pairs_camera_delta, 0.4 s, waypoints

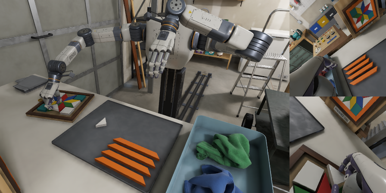R -501 57 960, -3 85 52, -25 50 -83, 20, tips 17 23 107, 17 71 108, 7 45 63, -10 43 56, -22 41 51. L 43 -107 660, -3 86 52, 45 -45 77, 96, tips 15 12 123, 21 -106 124, 4 -106 125, -13 -107 122, -28 -104 102. Base. Camera 608, 3 -86 -52

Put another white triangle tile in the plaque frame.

R: position x=-10 y=+2 z=+9 rotation rx=-0.3 ry=-3.7 rz=-2.0 grip=-15 thumb thumb_x=+0 thumb_y=+5 thumb_z=-2 index index_x=+1 index_y=-5 index_z=-2 middle middle_x=+0 middle_y=+0 middle_z=+0 ring ring_x=+0 ring_y=-1 ring_z=+0 little little_x=+0 little_y=+0 little_z=+0 | L: position x=+0 y=+1 z=+0 | base forward=+0 left=+0 turn_left=+0.0
